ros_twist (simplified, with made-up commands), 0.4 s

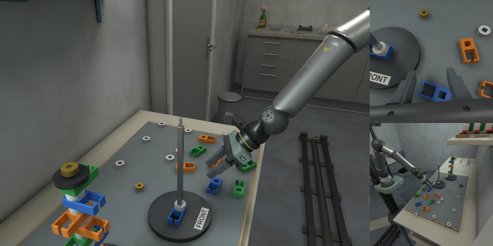R 615 111 91, 66 20 -72, 29 -96 0, 48. Base. Camera 496 734 566, 27 -84 -46, -95 -32 2

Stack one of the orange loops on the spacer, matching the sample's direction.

twist: {linear: {x: 0.103, y: -0.170, z: -0.024}, angular: {x: 0.04, y: -0.08, z: 0.09}}
gripper: {position: 0.048}
cmd_vel: {linear: {x: 0.000, y: 0.000}, angular: {z: 0.000}}
